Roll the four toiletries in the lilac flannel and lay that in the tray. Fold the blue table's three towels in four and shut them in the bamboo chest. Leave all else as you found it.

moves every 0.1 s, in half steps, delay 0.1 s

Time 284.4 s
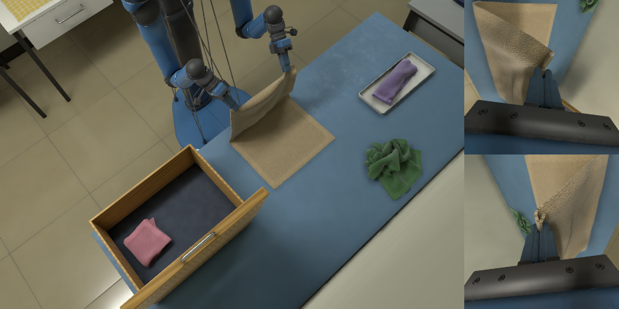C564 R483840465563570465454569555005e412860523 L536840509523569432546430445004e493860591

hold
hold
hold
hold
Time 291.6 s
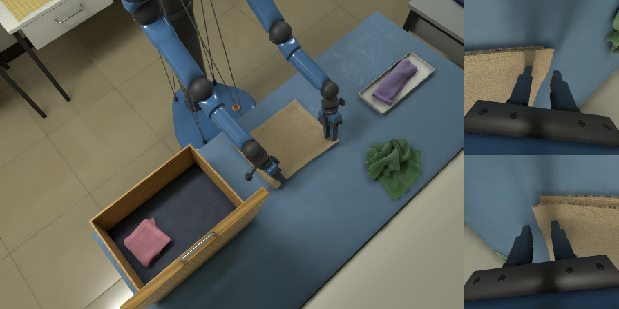C564 R528893407550584480444549567032e448824479 L585893454510584447556451433032e530822546

R502456492499500498500 L507458498499500498500
R497448495 L506448502
R497450497 L503452503
R499468498 L504470501
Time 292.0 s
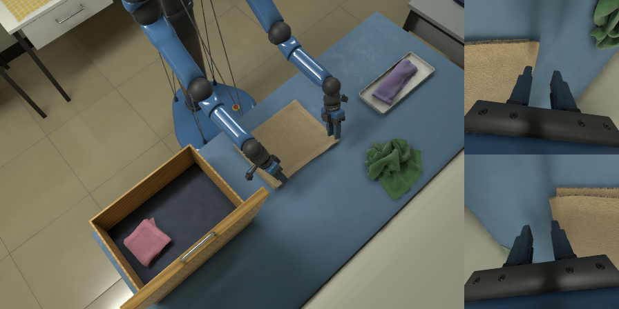C564 R528884405552583478445551566032e448824479 L587884454512583446555449434032e530824547

hold
hold
hold
R498500531502506501503 L494500515498486506500
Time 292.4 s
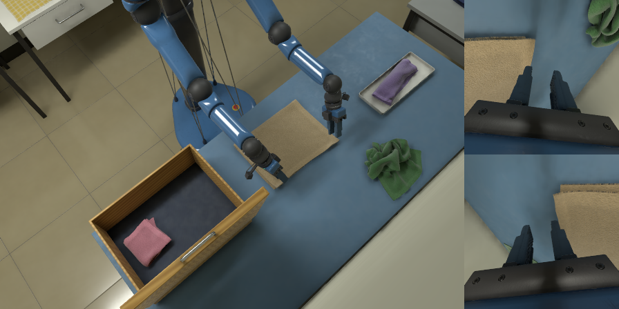C564 R528882405552583479445551566032e447824479 L587881454512583446555449434032e530824548

R492500560504512499500 L487500532499472512503
R490502572506514500500 L485502539500466515500
R491500570506516500504 L487500538501466513505
R491504570508516500500 L486502536501466513500
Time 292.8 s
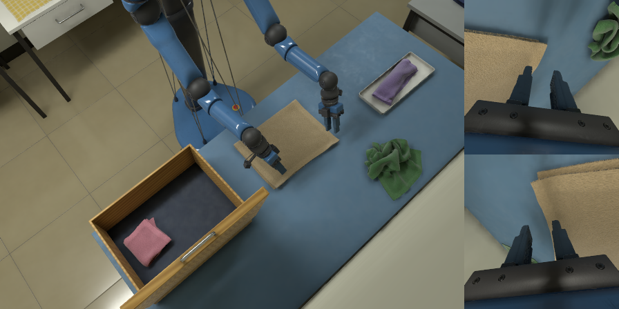C564 R527882417550584477451549572037e444835487 L585882460516584448571454447036e526832552

R492506568508514500500 L487504534500466515500
R492504568506514500500 L487504534500466515500
R492502568507514498503 L488502536500466515503
R492502568509514498500 L485502537498466514500
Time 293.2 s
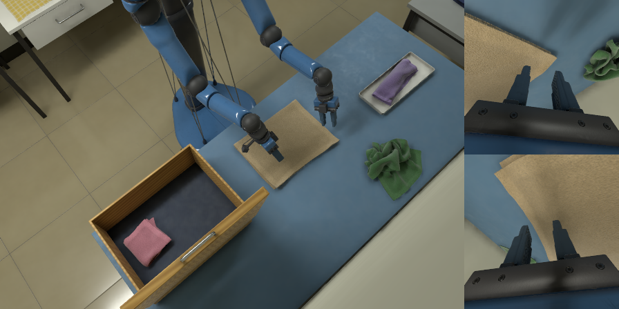C564 R525883432547585476460545580040e440844498 L582882468520586453587463468040e521839557

R491502570508514500500 L485502537499466512500
R491502570506514500500 L486504536501466513500
R490504568506514500503 L487502534500466515503
R492504566508514500500 L486502536500466515500
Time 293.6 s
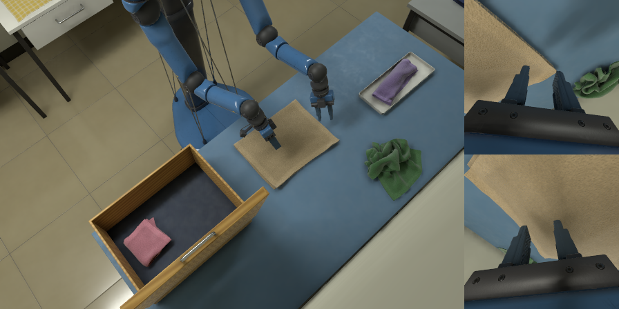C564 R523883447546586475470541586043e435850508 L579883476523588458596472492043e517844562

R492502566508514500500 L485504537500466515500
R491502570508514500500 L486502536500466515500
R491502570506516500503 L486502536501466513503
R492502568506516500500 L485502537501466513500
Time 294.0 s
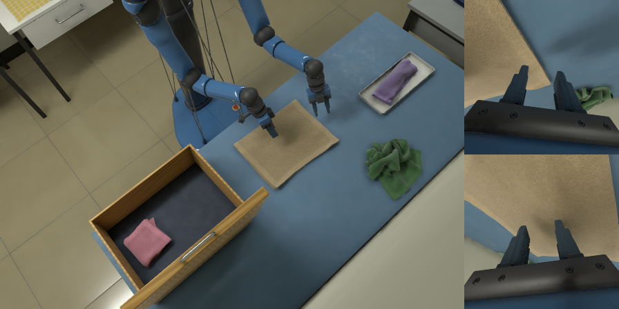C564 R521884462543587475480536591046e431854516 L576883484523590464597482518046e514847566

R492504568508514500500 L484504537500466515500
R490504568508514500500 L486504536500466515500
R492502568506514500503 L486502536500466515503
R492502568506514500500 L486502536500466515500
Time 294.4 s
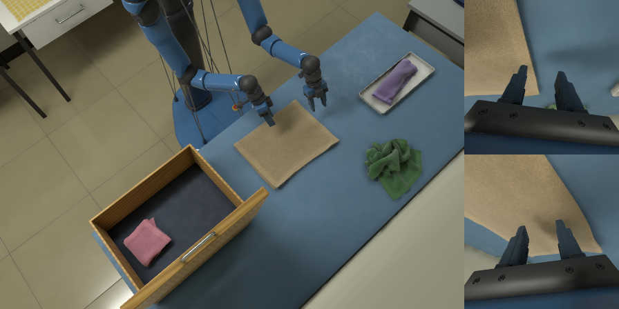C564 R519884477540588475491531595049e427857523 L573884492522593470590492543049e512850570

R492504568508514500500 L484504537500466515500
R492502568508514500500 L484502535501466513500
R492502568506514500503 L484502535501466513503
R490502568506514500500 L484502535500466515500
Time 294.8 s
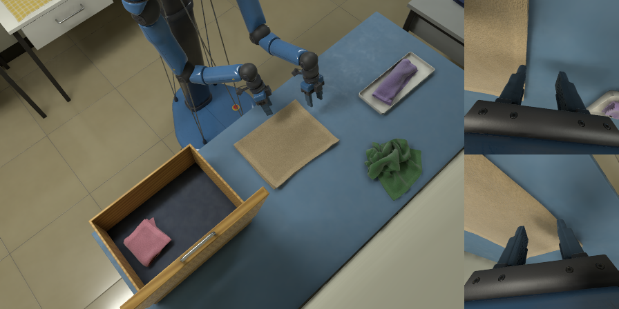C564 R518885493538589475502526597052e424858528 L569885500520595476576501565052e509852573

R492502568508514500500 L486502536500466515500
R492504568508514500500 L484502535500466515500
R492502568509514498503 L484502535500466515503
R489502570508514500500 L484502537501466513500
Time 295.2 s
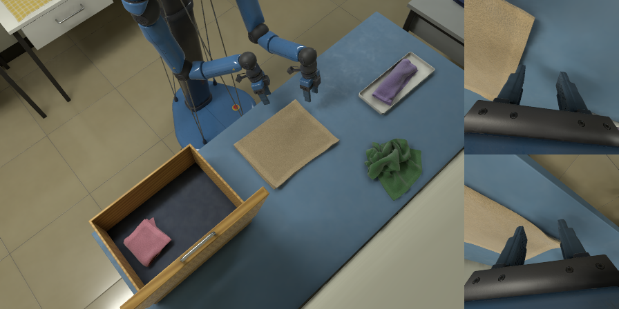C564 R516886508535590476513521597055e421859532 L566885508515597480556509583055e508854576

R491504570506514500500 L484502537501466513500
R492502568506514500500 L484502535500466515500
R493502564508514500500 L485502531500470515500
R495502540 L490502520500482508500
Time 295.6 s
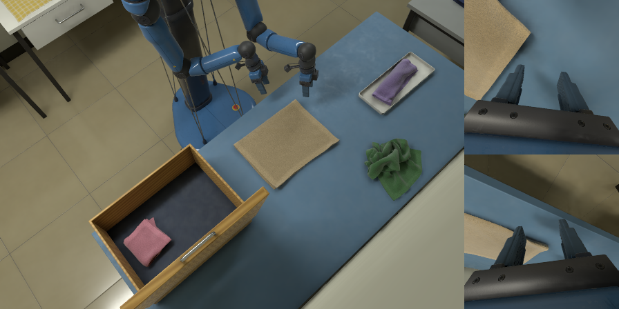C564 R514886523533592477524515596055e420860535 L563886516509598483531513594055e506855580

hold
hold
hold
hold
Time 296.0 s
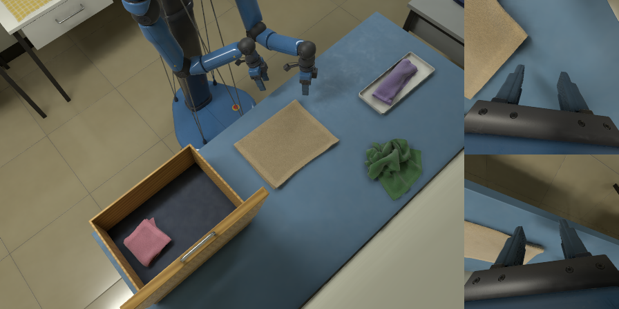C564 R514887526532592478526514596055e420860536 L562886517508598484526514596055e506856581

hold
B501505495
B503515485
B507525474
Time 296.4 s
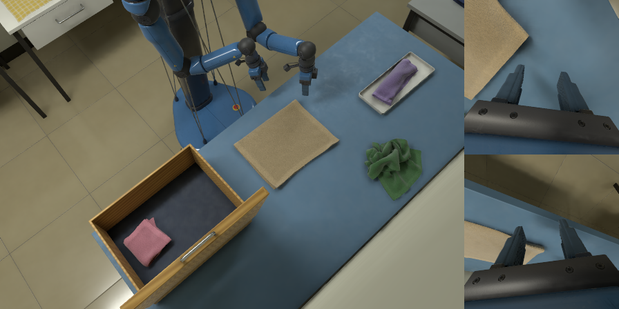C564 R514886526532592478527514595055e420860537 L562886516508598484527514595055e506856581

B511535464
B514543456
B516550449
B519555443
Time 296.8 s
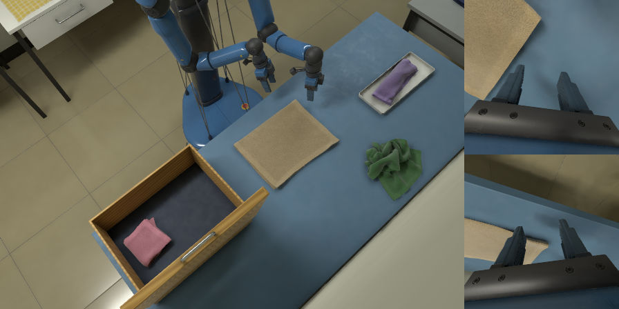C564 R522886523530592474538514592055e429860544 L569886508506598483538514591055e519856579

B520559438
B521561435
B522562434
B522562435
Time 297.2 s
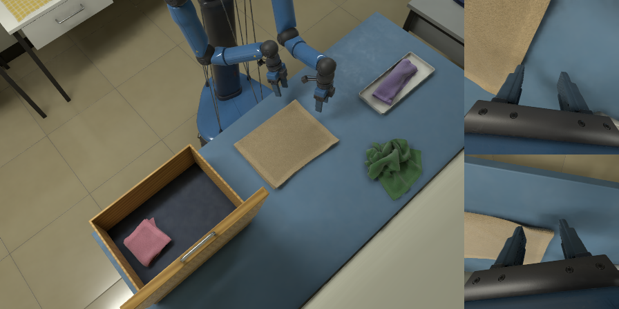C564 R535886515524592469554514583055e446860553 L578886491503598482555514582055e542856571

B520559438
B518555442
B516549448
B514542455
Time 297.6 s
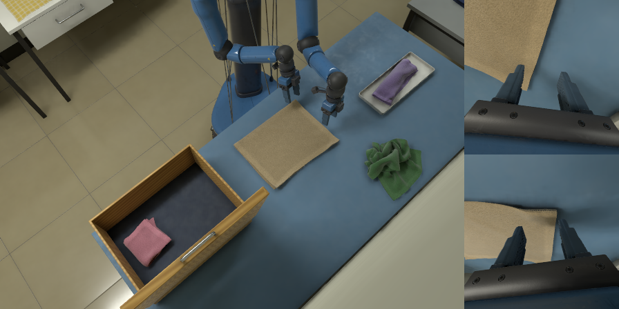C564 R546887505517592465569514571055e466860559 L584886474499598482569514571055e563856559

B511534464
B508525474
B504515484
hold
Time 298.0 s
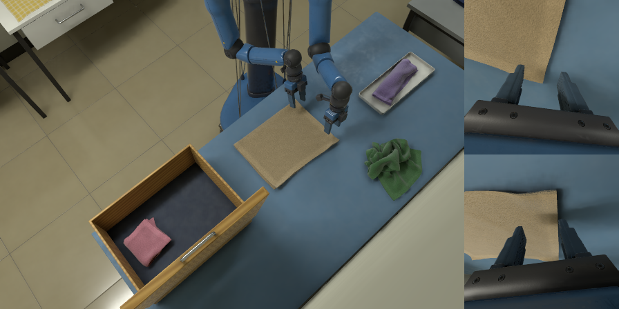C564 R551887499514592463576514564055e478860561 L586886464497598482576514563055e575856549

hold
hold
hold
hold
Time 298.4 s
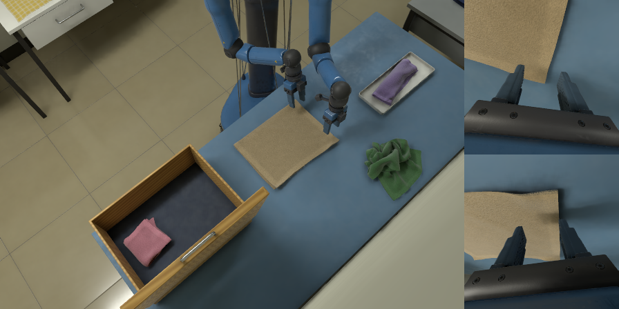C564 R550886499514592463576514564055e479860561 L584886464497598482577514563055e575856549

hold
hold
hold
R498498501
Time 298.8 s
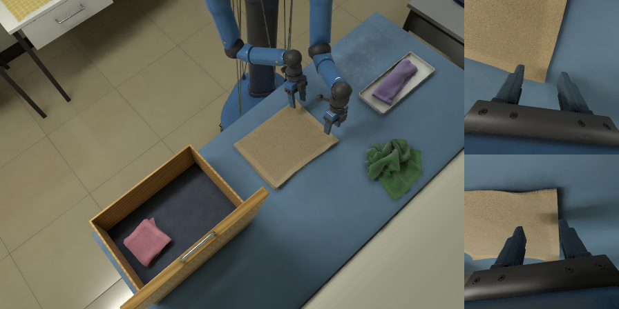C564 R551887499514592463576514564055e479860561 L585886464497598482576514563055e576856549

hold
R502504501 L498504499
R507522498501500502500 L494524498499500502500
R512538495501500504500 L490542497497498503500
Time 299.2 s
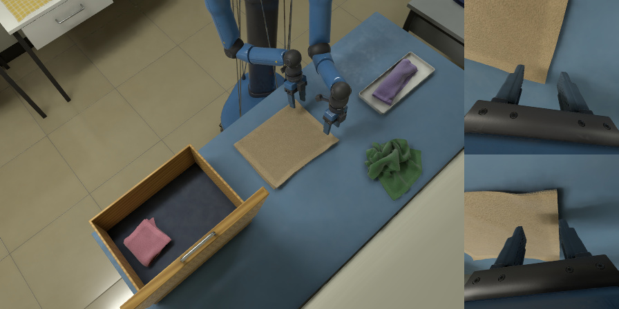C564 R551887499514592463576514564055e479860561 L584887464497598482577514563055e576856549

R514544495500500506500 L488548499
R511540497 L488546499498500501500
R507532498 L494536498498500501500
R502522501 L498522499
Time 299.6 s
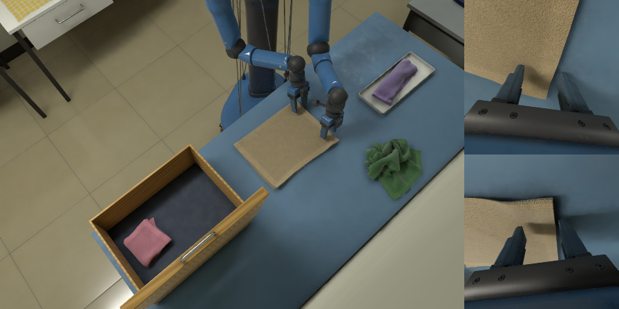C564 R553896498510593464575516564055e481859561 L582897463495598480576516563055e575857552

R499510502 L499510502
hold
hold
R498504499502500501495 L498504499502500499495
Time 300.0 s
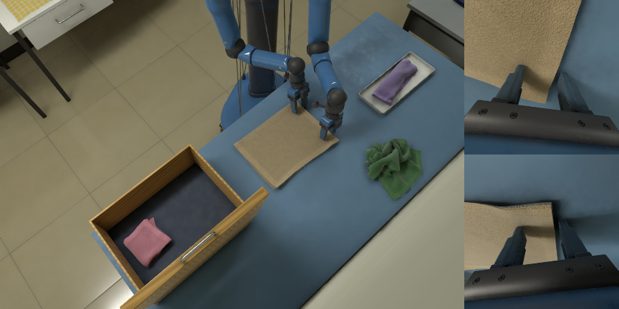C564 R554898498511592464575516564054e481859561 L582899463496598480576516563055e575857553

R498504499502500499490 L498504499502500499490
R497504497 L497504497
R495502495499502504491 L495504496499500502485
R493502494496502505500 L493504496497500503500
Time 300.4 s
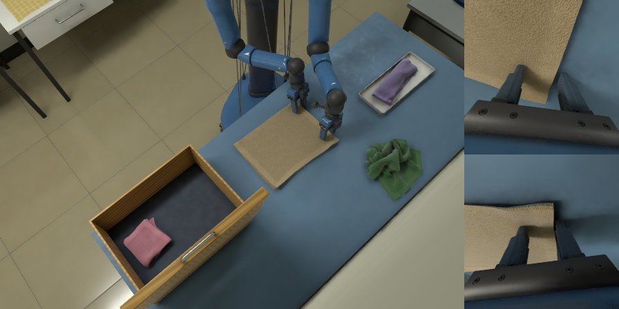C564 R553899498511593465576515564038e480859561 L582899463497598481576515563053e574857552

R495502495497500503497 L493504494496500505490
R493502494497500503500 L495502495496500505491
R493504494496500505494 L495502495495500505490
R493504494496500505500 L495502495
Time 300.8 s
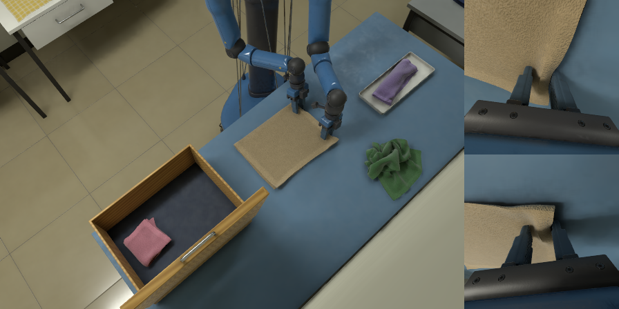C564 R552899497508592462575519563029e481859561 L581899462493597479575519563027e575857552

R495504495497500503495 L495502495497500503497
R493504494497500503500 L495504495496500505500
R493504494496500505494 L495504495497500503494
R493504494496500505500 L493504494497500503500
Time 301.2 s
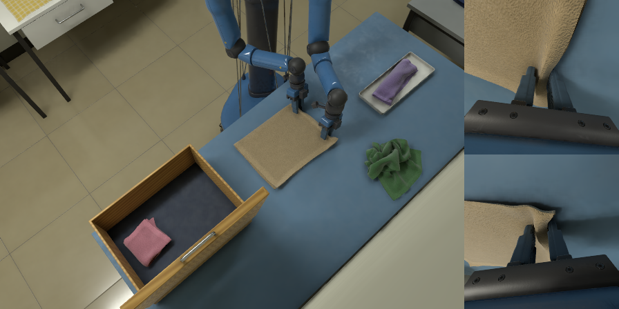C564 R551899496506592460575522562019e481859561 L580899462491597476575523562019e575857553

R495504495497500503495 L495502495497500503495
R495504495497500503500 L495502495497500503500
R495502495497500503492 L497502495497500503492
R495502496497500503492 L497502495497500503492
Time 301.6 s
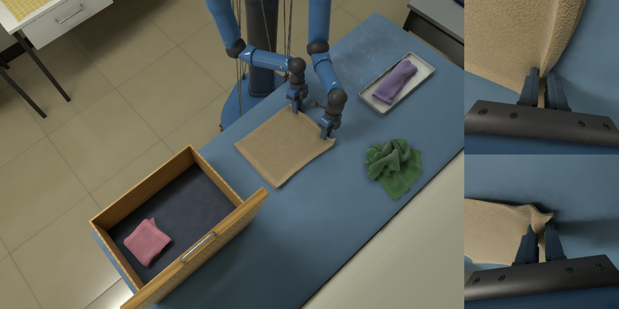C564 R550899495504591458574526562013e481859561 L579899461488596474574526562012e575858554

R497504497499500504494 L497504497497500503494
R497504497499500504494 L497504497497500503494
R497504497499500504494 L497504497499500502495
R497504497
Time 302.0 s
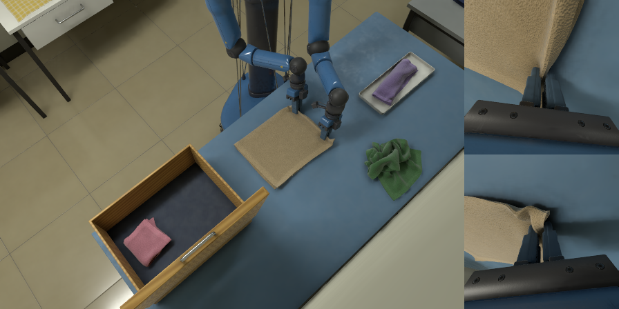C564 R550898495501590456574529561011e482859561 L578899460485595472573529561011e575858554

R497504497500500500500
hold
hold
hold
hold
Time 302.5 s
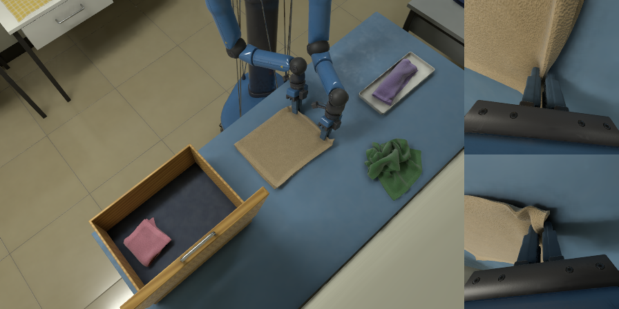C564 R550898494501590456573530561011e482859561 L578899460485595472573529561011e575858554

hold
R490480491 L490478491
R478454483 L480450484
R471436476500500500495 L471432476
R468428473 L468426473
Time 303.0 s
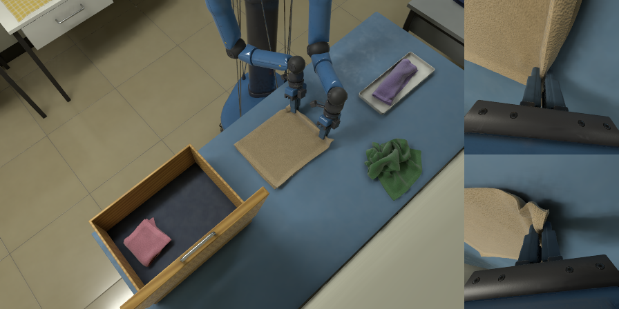C564 R546892492501590456573529561009e481859560 L575892458485595472573529561010e575857552

R465428470 L465428470498500501500
R462434467497500503500 L461434468495500503500
R460444466496500505500 L460442466495498503500
R458452464497500503500 L458450464496498501500
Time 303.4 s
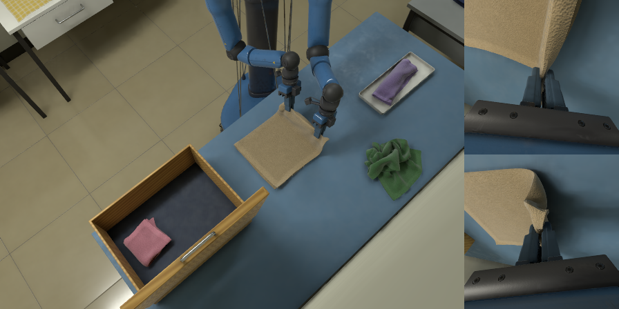C564 R538877485500589455573531561009e482859557 L567877451485594470573531561010e573854543

R453460460497500503500 L453460460495500503500
R450466457496500505500 L448468456495500503500
R446476454496500505500 L446476454495498503500
R444488453497500503500 L445486452495498503500
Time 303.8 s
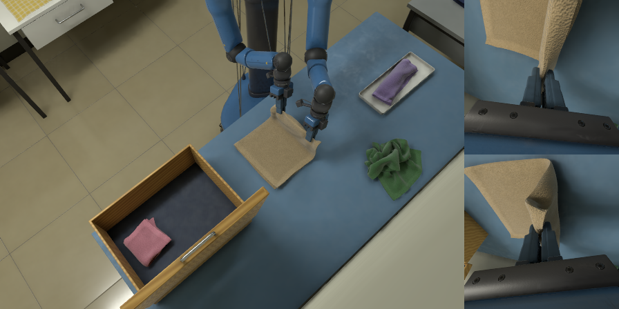C564 R528869476497588453572534561009e482858553 L556869442484593467572534560010e569849535

R443498451 L445498452496500501500
R443508451499502502500 L444508453
R444520453501502502500 L444518453496498499500
R448530456 L446528454
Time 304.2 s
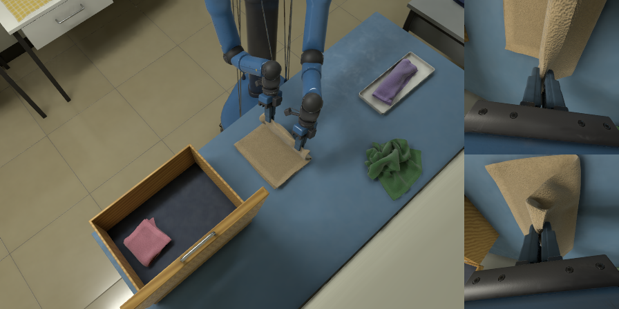C564 R515869466496588453572535560009e479858550 L544869432484592465572535560010e564844527

R451538459501500502500 L451538459
R454546462502500501500 L454546462498500499500
R460554466502502501500 L460554466497500497500
R464554471502502501500 L465554470
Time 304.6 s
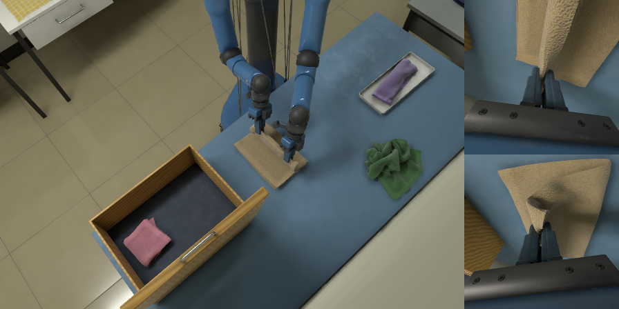C564 R504879457495589455572535560009e475858549 L533878423485592465572535560010e559839521

R478532483 L480534482498498499500
hold
L502498501500500500500
R502498501
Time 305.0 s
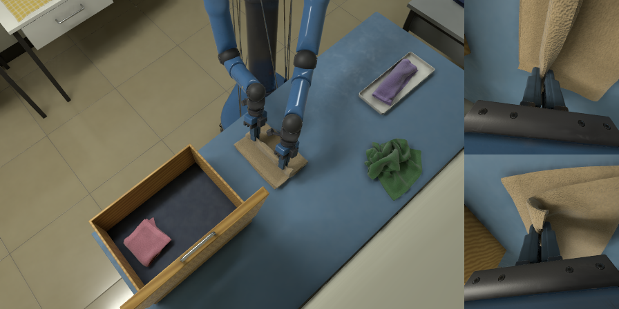C564 R500885453495589455572534560009e473858549 L529885419487592464572534560010e556835518

hold
R500500500
hold
L501500498
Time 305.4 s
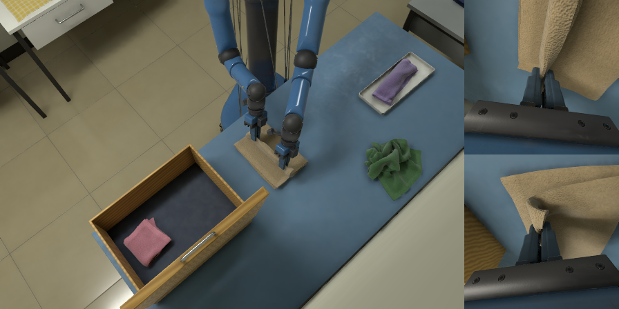C564 R501885453495589455572534560009e473858549 L529885419487592464572534560010e556835518

L501500498
L501500498
hold
hold
R487508488 L485508487496498501500
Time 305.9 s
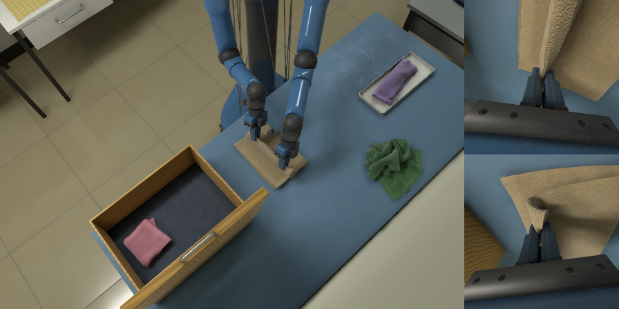C564 R501885454495589455572534560009e473858549 L529885419486592464572534560010e556835518

R473518478502500501500 L470518475495498503500
R466522474 L463522469495500503500
R468520474501500502500 L465518470495500503500
R481512484 L480510482
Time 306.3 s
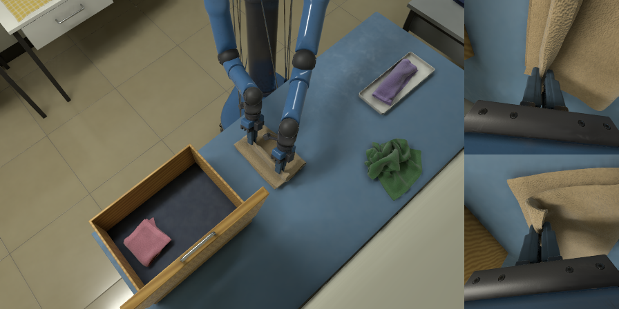C564 R497887450495590456572534560009e472858547 L525887416486592462571536560010e553830514

R495502496
hold
L501498502
hold
